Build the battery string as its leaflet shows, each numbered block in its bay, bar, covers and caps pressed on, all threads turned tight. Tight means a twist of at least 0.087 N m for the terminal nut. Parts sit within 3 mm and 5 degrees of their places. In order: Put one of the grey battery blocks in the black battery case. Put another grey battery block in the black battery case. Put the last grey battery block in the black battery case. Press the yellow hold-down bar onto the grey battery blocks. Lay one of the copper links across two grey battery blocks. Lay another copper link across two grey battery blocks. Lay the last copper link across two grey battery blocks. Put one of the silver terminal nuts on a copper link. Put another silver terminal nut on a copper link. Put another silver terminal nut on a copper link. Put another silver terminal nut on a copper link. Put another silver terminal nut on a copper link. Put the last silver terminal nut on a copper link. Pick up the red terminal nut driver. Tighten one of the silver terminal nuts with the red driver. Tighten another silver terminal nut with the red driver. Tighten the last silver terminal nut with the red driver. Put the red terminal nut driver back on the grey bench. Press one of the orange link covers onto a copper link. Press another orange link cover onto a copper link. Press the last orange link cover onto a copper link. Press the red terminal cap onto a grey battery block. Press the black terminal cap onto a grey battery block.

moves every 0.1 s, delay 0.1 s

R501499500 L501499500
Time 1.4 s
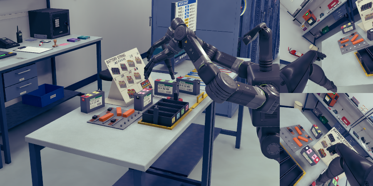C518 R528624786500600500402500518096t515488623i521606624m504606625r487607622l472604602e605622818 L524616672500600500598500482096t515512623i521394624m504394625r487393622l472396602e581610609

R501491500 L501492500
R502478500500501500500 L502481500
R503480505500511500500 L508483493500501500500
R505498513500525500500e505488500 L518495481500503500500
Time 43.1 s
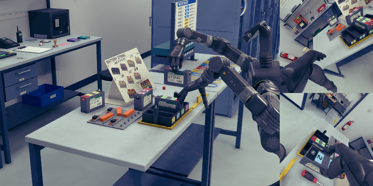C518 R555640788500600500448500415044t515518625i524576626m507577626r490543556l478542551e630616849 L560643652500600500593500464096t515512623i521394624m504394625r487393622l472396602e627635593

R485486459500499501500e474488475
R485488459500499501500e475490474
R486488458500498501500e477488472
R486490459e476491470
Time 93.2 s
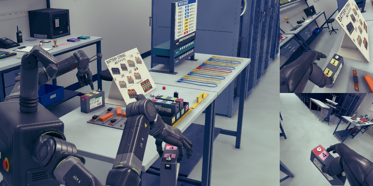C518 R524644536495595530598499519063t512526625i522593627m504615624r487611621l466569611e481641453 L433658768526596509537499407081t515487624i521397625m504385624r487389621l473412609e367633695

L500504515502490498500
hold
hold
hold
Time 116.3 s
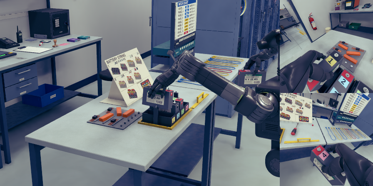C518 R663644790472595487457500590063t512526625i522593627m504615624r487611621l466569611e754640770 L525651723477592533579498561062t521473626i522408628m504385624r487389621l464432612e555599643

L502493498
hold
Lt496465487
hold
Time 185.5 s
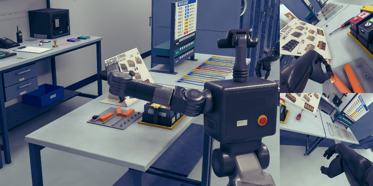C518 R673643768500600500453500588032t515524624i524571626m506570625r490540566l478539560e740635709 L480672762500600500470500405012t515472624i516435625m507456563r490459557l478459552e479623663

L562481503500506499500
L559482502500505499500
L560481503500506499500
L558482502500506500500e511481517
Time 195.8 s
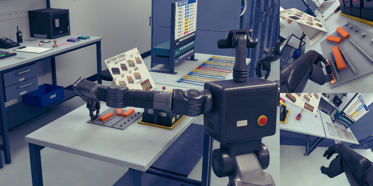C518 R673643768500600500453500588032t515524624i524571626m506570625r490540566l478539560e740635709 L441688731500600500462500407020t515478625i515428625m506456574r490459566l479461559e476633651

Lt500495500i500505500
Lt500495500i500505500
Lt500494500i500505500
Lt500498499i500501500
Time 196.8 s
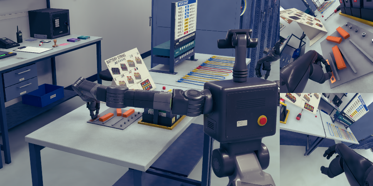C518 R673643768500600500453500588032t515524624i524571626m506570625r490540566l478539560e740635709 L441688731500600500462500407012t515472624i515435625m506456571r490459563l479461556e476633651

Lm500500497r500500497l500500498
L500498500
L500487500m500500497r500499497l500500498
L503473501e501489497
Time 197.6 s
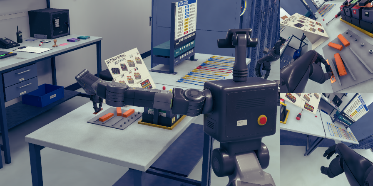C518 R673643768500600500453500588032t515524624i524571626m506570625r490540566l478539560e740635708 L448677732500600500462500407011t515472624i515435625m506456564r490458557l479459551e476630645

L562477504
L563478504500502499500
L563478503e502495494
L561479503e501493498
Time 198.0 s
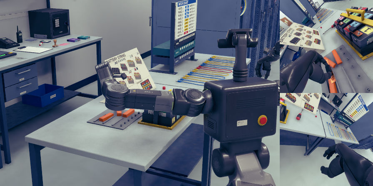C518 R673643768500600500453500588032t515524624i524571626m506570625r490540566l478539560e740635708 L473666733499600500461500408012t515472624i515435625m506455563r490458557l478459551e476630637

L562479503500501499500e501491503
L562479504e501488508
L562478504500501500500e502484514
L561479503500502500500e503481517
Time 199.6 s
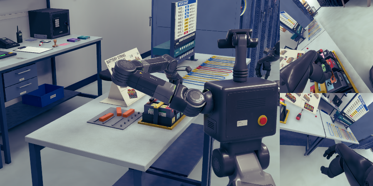C518 R673643768500600500453500588032t515524624i524571626m506570625r490540566l478539560e740635709 L551660737500600500457500410012t515472624i515435625m506455563r490458557l478459551e483610661

hold
hold
L498500500
hold
hold
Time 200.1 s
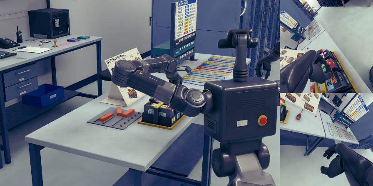C518 R673643768500600500453500588032t515524624i524571626m506570625r490540566l478539560e740635709 L551660737500600500457500410012t515472624i515435625m506455563r490458557l478459551e483610661

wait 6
L499501499
L499504498499500500500
L499505498
L500506499
L500506499
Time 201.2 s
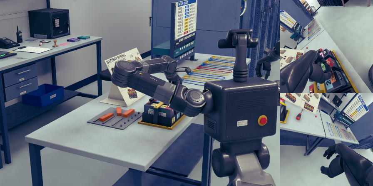C518 R673643768500600500453500588032t515524624i524571626m506570625r490540566l478539560e740635709 L550662736500600499457499410012t515472624i515435625m506455563r490458557l478459551e482611661

L500506499
L499504499
hold
hold
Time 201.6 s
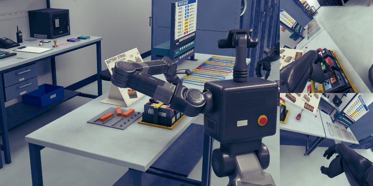C518 R673643768500600500453500588032t515524624i524571626m506570625r490540566l478539560e740635709 L550664736500600499457499410012t515472624i515435625m506455563r490458557l478459551e482612661

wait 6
Lt501488497i502512497
Lt500499500i500501500
Lt500501500i500499500
Lt500501500i500499500
Lt500502500i500498500
Lt500502500i500498500
Lt500506500i500493500m500501504r500501502l500501502
Li500493500m500500506r500501504l500502505
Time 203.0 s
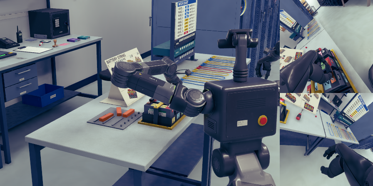C518 R673643768500600500453500588032t515524624i524571626m506570625r490540566l478539560e740635709 L550664736500600499457499410017t515475625i515431625m506455563r490458557l478459551e482612661

Li500493500m500500506
Lt500505500i500495500m500500506r500501506
Lt500506500m500500502l501500502
Lt500507500i500495500m500500502r500501504
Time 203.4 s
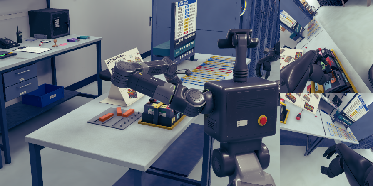C518 R673643768500600500453500588032t515524624i524571626m506570625r490540566l478539560e740635709 L550664736500600499457499410019t515476624i515428625m506456571r490460563l478461556e482612661

Li500494501m500500502r500500502l501500502
Lt500508501
L500494500t500508501i500493501r500500501l500500502
L499482500t500509501m500500501
L495471498500499500500t500507501
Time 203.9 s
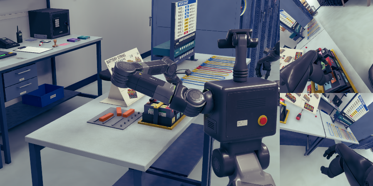C518 R673643768500600500453500588032t515524624i524571626m506570625r490540566l478539560e740635709 L550663736500600499457499410023t515479624i516426625m506456573r490460566l479461558e482611661

L487462494500495500500t500499500i500502500e501490485
L474464488500490500500t500496500i500504500e498495474
L459477481500484500500t500495500i500504500e493508463
L448492477500479500500e489522457
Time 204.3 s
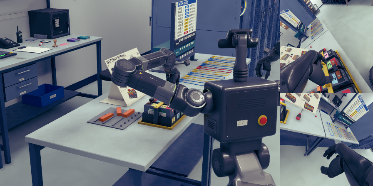C518 R673643768500600500453500588032t515524624i524571626m506570625r490540566l478539560e740635709 L545650734500600499464499407028t515483625i515424626m506456574r490460566l478461559e482608655

L443502475500478500500e491529457
L444510475500478501500
L445518476500478501500
L447524477499478501500
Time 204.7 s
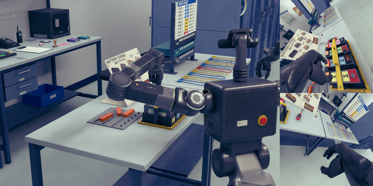C518 R673643768500600500453500588032t515524624i524571626m506570625r490540566l478539560e740635709 L523649724500600500494500400024t515480625i515426626m506456574r490460566l478461559e478620637

L449527478499479500500
L450529479500480501500
L450532479500480501500
L452532479499481501500
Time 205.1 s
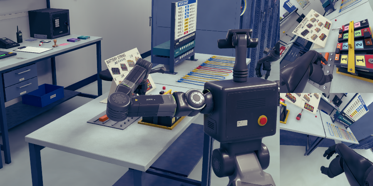C518 R673643768500600500453500588032t515524624i524571626m506570625r490540566l478539560e740635709 L501660715501600500524500403024t515480625i515426626m506456574r490460566l478461559e479637622

L454532480499481501500e512530475
L460528483500483501500
L470520488500488501500
L481514492499492501500
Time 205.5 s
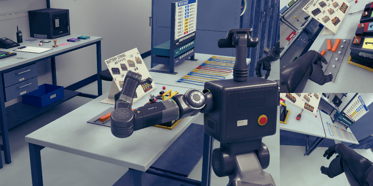C518 R673643768500600501453500588032t515524624i524571626m506570625r490540566l478539560e740634708 L482673707501600500549500413024t515480625i515426626m506456574r490460566l478461559e483650611

L492505497
L498501500
hold
hold
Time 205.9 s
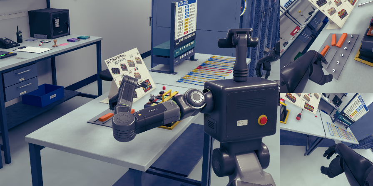C518 R673643768500600500453500588032t515524624i524571626m506570625r490540566l478539560e740634708 L477677704500600500555500416024t515480625i515426626m506456574r490460566l478461559e485652609

hold
hold
L501500502
hold
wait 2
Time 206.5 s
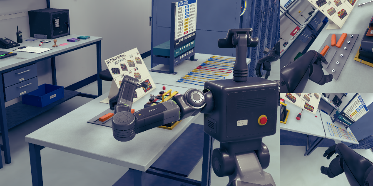C518 R673643768500600500453500588032t515524624i524571626m506570625r490540566l478539560e740634708 L477677704500600500555500416024t515480625i515426626m506456574r490460566l478461559e485651609

R500498500 L500497500
R500493500e500496501 L500492500e500483495
R500486500e500488500 L500486500501500500500e500467492
R500479500e500481499 L500480500e500459493
R500474500501500500500e499478500 L500474500e500461496
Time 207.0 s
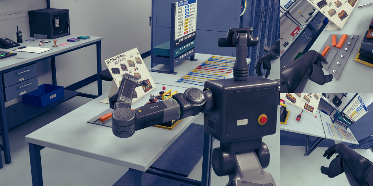C518 R673640768500600501453500588032t515524624i524571626m506570625r490540566l478539560e740632709 L477674704500600500555500416024t515480625i515426626m506456574r490460566l478461559e485645607

R500476500e499480500 L500476501e499467498
R500481501e500483500 L500481501e499473498
R500485501e500484499 L500485501e499478498
R500486501e501484498 L500486501e499479498
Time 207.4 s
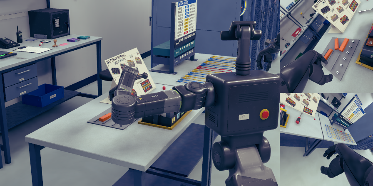C518 R673630767500600501453499588032t515524624i524571626m506570625r490540566l478539560e740624709 L477664704500600501555501416024t515480625i515426626m506456574r490460566l478461559e484631606

R500485501e500484499 L500484501e499479499
R500484501e500485500 L500484501e499479499
R500485501e500486501 L500486501e499481499
R499486502e500487501 L499486501e499482499
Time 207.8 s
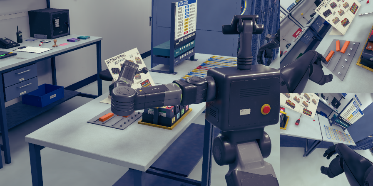C518 R673624767500600501453499588032t515524624i524571626m506570625r490540566l478539560e740617708 L478658704500600501555501416024t515480625i515426626m506456574r490460566l478461559e484622606

R499487502e500487501 L499486501e499482499
R499485501e499487502 L500485501e499481499
R500485501e499487501 L500485501e499481499
R500486501499500500500e499486501 L500485501e500481500
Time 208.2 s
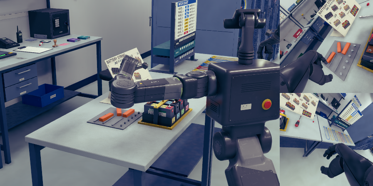C518 R673618767500600501453499588032t515524624i524571626m506570625r490540566l478539560e739612709 L477652704500600501555501416024t515480625i515426626m506456574r490460566l478461559e484614606

R500485501e499486501 L500484501e499480500
R500484501e499485501 L500484501e500480500
R500484502e499485501 L500485501e500480500
R500483502e499485502 L500484501e500478500
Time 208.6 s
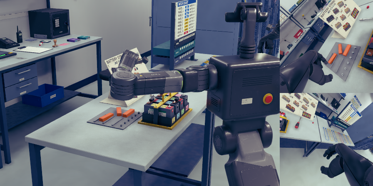C518 R673612767500600501453500588032t515524624i524571626m506570625r490540566l478539560e739606709 L477645704500600500555501416024t515480625i515426626m506456574r490460566l478461559e484606605

R500486501e500486500 L499485501e500476500
R500491501e501487497 L499491501499500500500e500478500
L500496500e500487500
Le500497499
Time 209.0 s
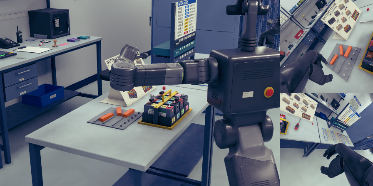C518 R673606768500600500453500588032t515524624i524571626m506570625r490540566l478539560e739600709 L477640705500600500555500416024t515480625i515426626m506456574r490460566l478461559e484596605

hold
hold
hold
L500513501501500500500t500495500i500505500
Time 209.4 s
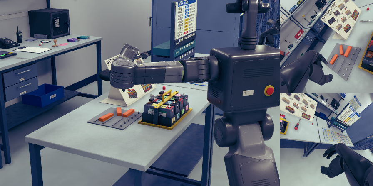C518 R673606768500600501453500588032t515524624i524571626m506570625r490540566l478539560e739599708 L477640704500600500555500416024t515480625i515426626m506456574r490460566l478461559e484596605

L500529501
L500546500502500501500t500494500i500506500
L499557500503500502500t500494500i500506500
L500562500503500502500t500496499i500504499
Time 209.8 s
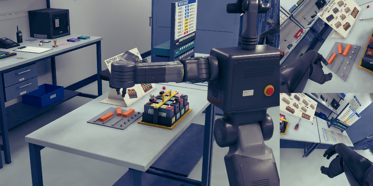C518 R673606768500600501453500588032t515524624i524571626m506570625r490540566l478539560e739599708 L477651705499600501555502416017t515475625i516431626m506456574r490460566l478461559e485595605

L500560500503500502500t501489497i501511497m500500498r500500498l501500499
L500548500t500497499i500503499m500501500r500499500l501500500
L501533500502500501500t500493498i500508498m500500499r500500499l500500499
L501517500t501489497i502511497m500500497r500500497l500500498
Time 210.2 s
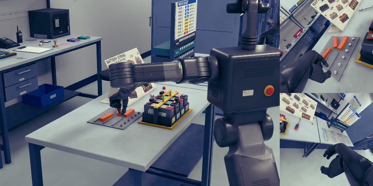C518 R673606768500600501453500588032t515524624i524571626m506570625r490540566l478539560e739599708 L477675704497600505555506416003t516466623i516440624m507456573r490460565l479461559e483598609

Lt501486496i502514496m500500497r500500497l501500497
Lt499508502i498491502m500500502r500500502l500500502
Li498488503m500501503r500500502l500500502
L499499501m500500502r500500502
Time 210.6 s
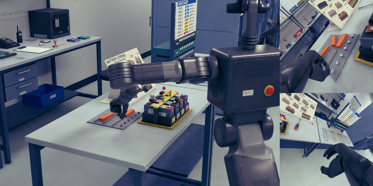C518 R673606768500600501453500588032t515524624i524571626m506570625r490540566l478539560e739599709 L477679704496600506555507417000t516460622i517446623m507456571r490460564l479461557e482599610

Lm500500501r500500501l500500501
hold
hold
hold
hold
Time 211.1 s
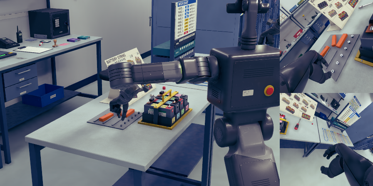C518 R673606768500600501453500588032t515524624i524571626m506570625r490540566l478539560e739599709 L477679704496600506555507417009t515471624i515436625m507457574r490460566l478461560e482599610

hold
L500506500
L500513500
L500515501
L500514501
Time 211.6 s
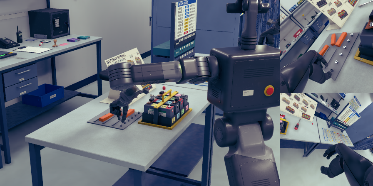C518 R673606768500600501453500588032t515524624i524571626m506570625r490540566l478539560e739599709 L477683704496600506555507417010t515471624i515436625m507457574r490460566l478461560e482599611

L500512500
L500511500
L501506501
hold
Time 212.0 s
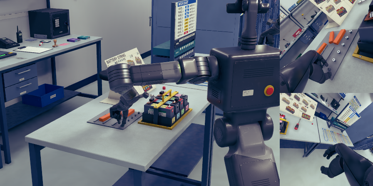C518 R673606768500600501453500588032t515524624i524571626m506570625r490540566l478539560e739599709 L477688704496600506555507417010t515471624i515436625m507457574r490460566l478461560e481601614

hold
L499499500499500500500
hold
hold
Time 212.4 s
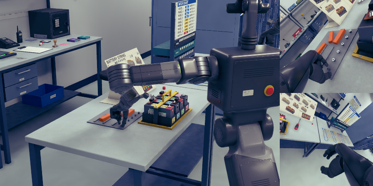C518 R673606768500600501453500588032t515524624i524571626m506570625r490540566l478539560e739599709 L477688704496600505555507417010t515471624i515436625m507457574r490460566l478461560e481601614

L500500501t500498500i500501500
Lt500496500i500503500
Lt500496500
Lt500496500i500503500
Lt500497500i500503500
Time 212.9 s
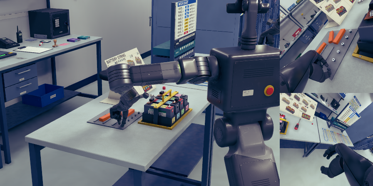C518 R673606768500600501453500588032t515524624i524571626m506570625r490540566l478539560e739599709 L477688704496600505555507417005t515467624i516439625m507457574r490460566l478461560e481601614

Lt500497500i500503500
Lt500497500i500503500
Lt500496500i500504500
Lt500501500i500499500
Lt501494498i501506498m500500499r500500499l501500499
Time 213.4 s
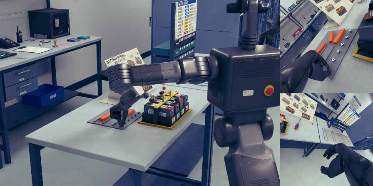C518 R673606768500600501453500588032t515524624i524571626m506570625r490540566l478539560e739599709 L477688704496600505555507417000t515464624i516441625m507457574r490460566l478461560e481601614

Lt501488495i502512495m500500497r500500497l501500497
Lt502484494i503516494
Lm500500497r500500497l501500497
Lm500500497r500500497l501499497
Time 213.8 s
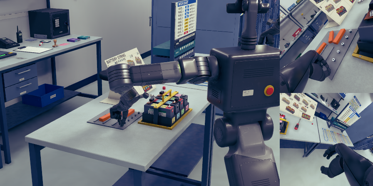C518 R673606768500600501453500588032t515524624i524571626m506570625r490540566l478539560e739599709 L477688704496600505555507417000t515463624i516443625m507456572r490460564l479461557e481601614

Lm500500497r500500497
Lm500500497r500500497l500500498
Lm500500497r500500497l500500498
L500498500
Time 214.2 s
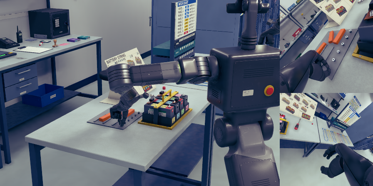C518 R673606768500600501453500588032t515524624i524571626m506570625r490540566l478539560e739599709 L477688704496600505555507417000t515463624i517443625m507456568r490460560l479461554e481601614

L500495500m500500497r500499498l500499498
L500490501
L501482501500499500500
L505474503500496500500m500499498r500499499l500499499
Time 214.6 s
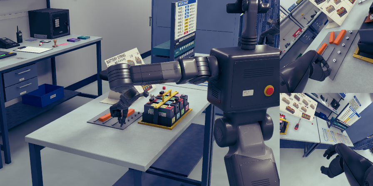C518 R673606768500600501453500588032t515524624i524571626m506570625r490540566l478539560e739599709 L477685704496600505555507417000t515463624i517443625m507456565r490459558l479460552e481601613

L517469511500486500500
L530467520500475499500
L539466526500468500500r499499499
L543465528500465500500
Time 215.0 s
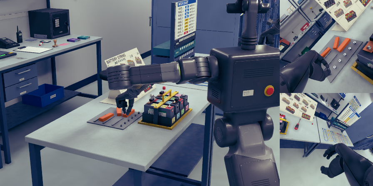C518 R673606768500600501453499588032t515524624i524571626m506570625r490540566l478539560e739599709 L486672709496600505574507433000t515463624i517443625m507455563r490459557l478459551e481602617

L544466528500464500500
L542468527499464500500e507520592
L536479523499471500500e512501581
L529489518499478501500e512477564
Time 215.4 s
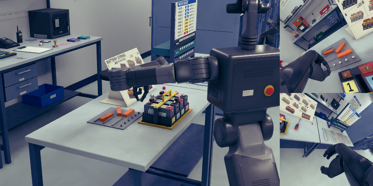C518 R673606768500600501453500588032t515524624i524571626m506570625r490540566l478539560e739599709 L503659720494600503597506477000t515463624i517443625m507455563r490458556l478459551e480613648

L523495514499480501500e513463553
L518500511499483501500e514466543
L512509507500489500500e512482528
L506512503500494500500e507493515
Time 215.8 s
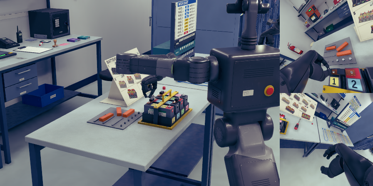C518 R673606768500600500453500588032t515524624i524571626m506570625r490540566l478539560e739599709 L512658726492600500600508503000t515463624i517443625m507455563r490458556l478459551e485601671

L502508500t503485495r500499499e503499506
Re499502502 L500502500e501500501
L499499500500500499500
R499500499 L499500499
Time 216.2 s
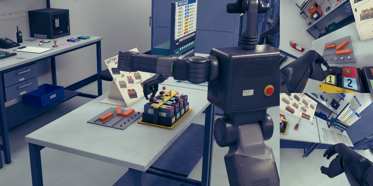C518 R673606768500600501453500588032t515524624i524571626m506570625r490540566l478539560e739599709 L513661727493600500600507506000t516463624i517443625m507455563r490457556l478459551e487600675

hold
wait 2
L499499498
hold
hold
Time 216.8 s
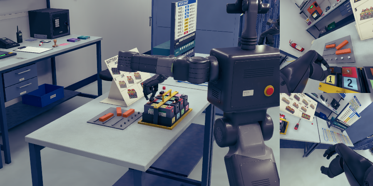C518 R673606768500600500453500588032t515524624i524571626m506570625r490540566l478539560e739599709 L513661726493600500600507506000t516462624i517443625m507455563r490457556l478459551e487600675

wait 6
L499503499
L499506499e501496502
L499507498e501494502
L499504499e501494502
